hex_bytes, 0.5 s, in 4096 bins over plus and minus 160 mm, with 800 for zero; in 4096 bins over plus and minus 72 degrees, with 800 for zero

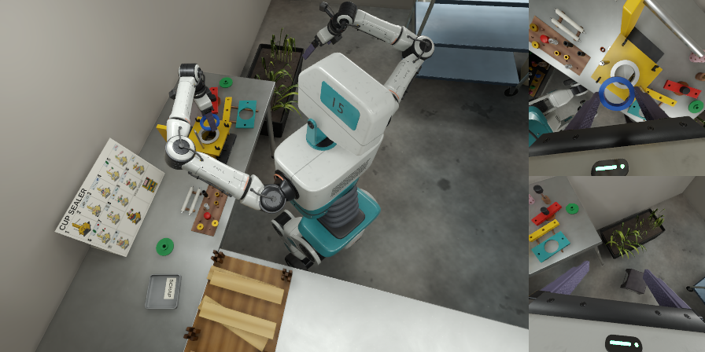R 149 926 1097, -31 87 39, 78 0 62, 128. L -319 969 767, 0 100 -1, -50 1 87, 79. Base. Camera 1209, -8 89 46, 100 9 0

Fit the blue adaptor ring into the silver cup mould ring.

8008008008008008000008E9951B3B80080080074D800800800
